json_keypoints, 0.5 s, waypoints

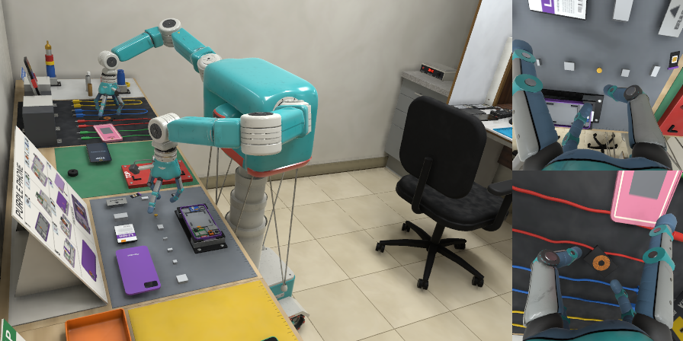R 383 -560 37, 5 7 -100, 80 -60 0, 62, tips 0 -38 123, 92 0 112, 0 38 123, -92 0 112. L 432 217 68, -1 0 -100, 71 -71 -1, 28, tips 0 21 124, 96 0 108, 0 -20 123, -96 0 108. Base. Camera 833 1233 740, -50 -73 -46, -85 52 11
{"right": {"points": [376.4, -567.7, 156.3, 349.6, -535.1, 36.6, 415.4, -584.6, 36.8], "thumb": [0.0, -38.1, 123.2], "index": [91.9, 0.0, 112.3], "middle": [0.0, 37.5, 122.9], "ring": [-91.9, 0.0, 112.3]}, "left": {"points": [433.2, 217.0, 187.5, 449.1, 200.1, 67.4, 415.4, 233.9, 67.6], "thumb": [0.0, 20.7, 123.6], "index": [96.0, 0.0, 108.4], "middle": [0.0, -20.4, 122.8], "ring": [-96.2, 0.0, 108.1]}, "base": [0.0, 0.0, 0.000]}

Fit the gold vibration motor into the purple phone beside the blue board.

{"right": {"points": [376.3, -567.6, 156.0, 349.5, -535.1, 36.4, 415.2, -584.5, 36.5], "thumb": [0.0, -38.0, 123.1], "index": [95.8, 0.0, 108.4], "middle": [0.0, 37.9, 122.9], "ring": [-95.8, 0.0, 108.4]}, "left": {"points": [465.1, 204.8, 164.9, 479.3, 186.0, 44.8, 449.5, 223.7, 45.0], "thumb": [0.0, 20.6, 123.5], "index": [95.8, 0.0, 108.7], "middle": [0.0, -20.5, 123.1], "ring": [-96.3, 0.0, 108.0]}}
